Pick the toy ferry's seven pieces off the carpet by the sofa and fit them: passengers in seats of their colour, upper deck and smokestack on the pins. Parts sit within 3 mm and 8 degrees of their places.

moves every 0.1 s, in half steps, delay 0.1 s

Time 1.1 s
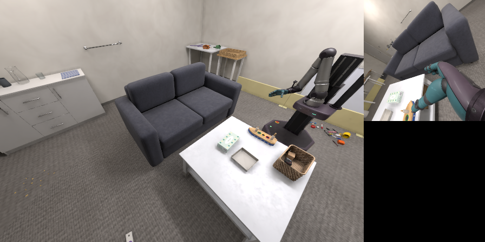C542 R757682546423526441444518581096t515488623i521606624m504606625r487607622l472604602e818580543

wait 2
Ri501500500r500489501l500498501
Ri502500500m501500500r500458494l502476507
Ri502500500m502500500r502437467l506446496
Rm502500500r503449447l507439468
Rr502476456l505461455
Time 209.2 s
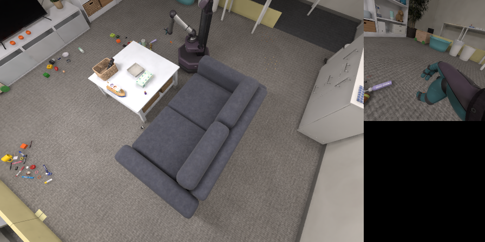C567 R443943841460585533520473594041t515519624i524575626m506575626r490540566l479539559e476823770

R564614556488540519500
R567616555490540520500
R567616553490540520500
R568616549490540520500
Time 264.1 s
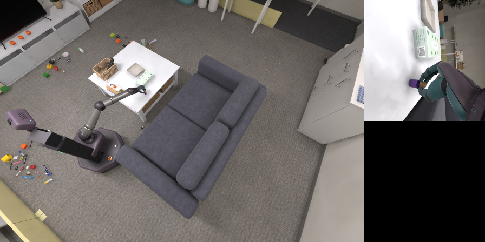C567 R394897513557582502496500600013t515532624i524559625m506561625r491540559l479540553e310828423

R486464498503498499500
R463442499505494497500r499501499l500501499
R427430498509490497500
R397430507508484501500e448426465
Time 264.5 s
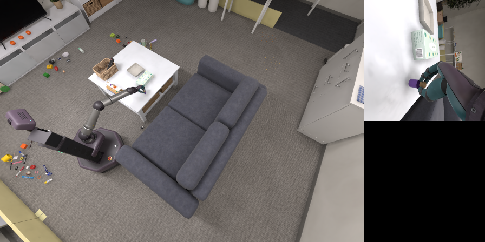C567 R392893513558581504495499600013t515532624i524559625m506561625r490541557l479540552e308825421

R378432522500478506500r500502499l500501499
R372442535493474508500t501511497m500494497
R370450541486474504500t501512497i499493498
R364460539487476496500t501513496m500493497
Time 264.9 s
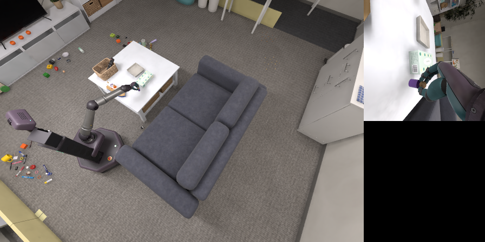C567 R374882516556582512484497599013t515532624i524559625m506561625r490543556l478542551e300814416

R360466538486476485500i498493498
R357470535488478479500
R356472530491478476500
R357468526495478477500
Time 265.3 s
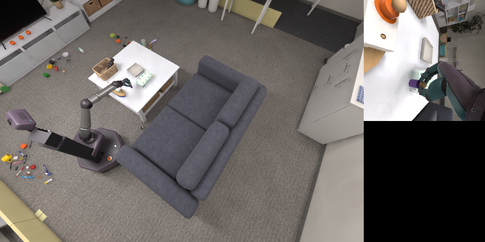C567 R351876522559580513470506595013t515532624i524559625m506561625r490543556l478542551e288809417

R360462525500476481500
R366448525506472489500
R375436525512470502500
R379432518513468511500
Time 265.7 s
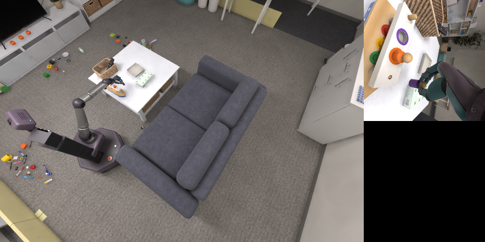C567 R328870527565573521459511590013t515532624i523559626m506561625r490543556l478542551e275804414

R377440505513468519500
R381466484506474521500e498472453
R398500464498482518500
R423530457492490512500
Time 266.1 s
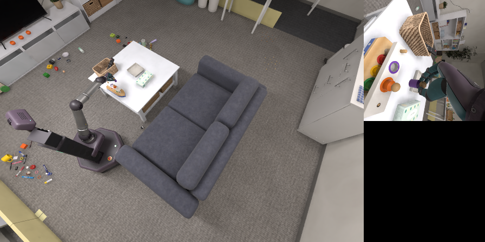C567 R308860529555575536443502582013t515532624i523559626m506561625r490543556l478542551e275799406

R453542464491494508500
R473536479
R488520490
hold
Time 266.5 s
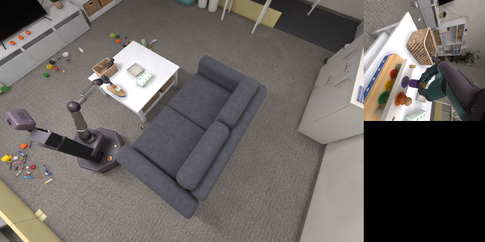C567 R297867523548580536439502579013t515532624i523559626m506561625r490543556l478542551e273797402

R501502498
hold
hold
hold
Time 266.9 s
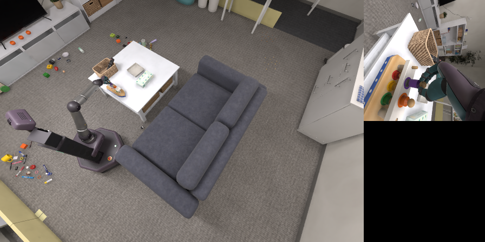C567 R296867523548580536439502579013t515532624i523559626m506561625r490543556l478542551e273797402

hold
R503500499497500501500
R504504499495500503500
R506506500494500505500
R504508499495500503500
R503508499
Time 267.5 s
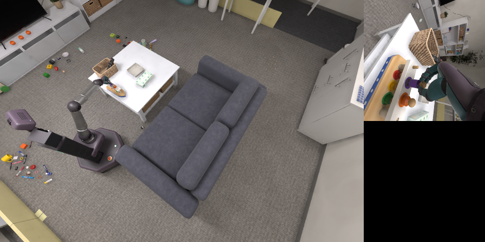C567 R297868523547581534439503579013t515532624i523559626m506561625r490543556l478542551e274797403

R501510498
R501510498
R501512498
R501512498
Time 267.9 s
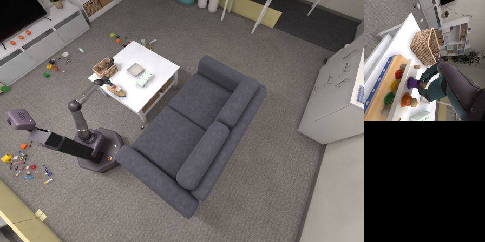C567 R297870523547582533439503579013t515532624i523559626m506561625r490543556l478542551e274798404

R501512498
R501512498
R501510498
R503510499
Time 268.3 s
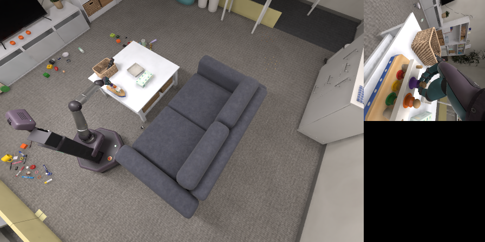C567 R297872523547582533439503579013t515532624i523559626m506561625r490543556l478542551e274798405

R503510499
hold
R501504498
hold
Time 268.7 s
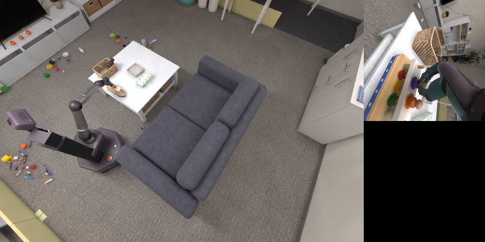C567 R297874523547582533439503579013t515532624i523559626m506561625r490543556l478542551e275798405

hold
Rt500507498i499496499m500497499
Rt501500500i501500500m500499500
Rt500498500i500502500m500502500
Rt500496500i500504500m500504500
Rt500494500i500509500m500506500r500499502l500499501
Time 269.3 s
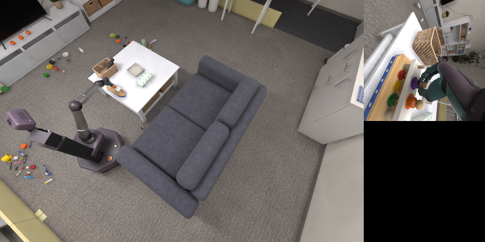C567 R297874523547582533439503579018t515529624i524561626m506564625r490543556l478542551e275798405

Ri500510500m500506500r500496503l501498505
Rt500498500i500506500m500503500r500499505l500499504
Ri500501500r500499504l501498504
R499490497t500494500i500505500m500506500r500501505l500499504
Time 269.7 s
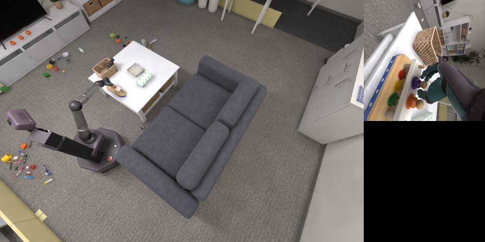C567 R297874523547582533439503579029t515525624i524570626m506569625r490541560l478540555e275798405

R493478496l501499504
R488460490r500501503
R481442486r500500502
R478428483l500500501
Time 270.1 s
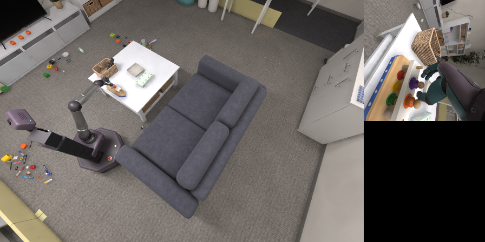C567 R296869522547582533439503579040t515519624i524575626m506575625r490541565l479539559e273797403

R476418482r500499501
R480430485r500499501
R487454489
hold
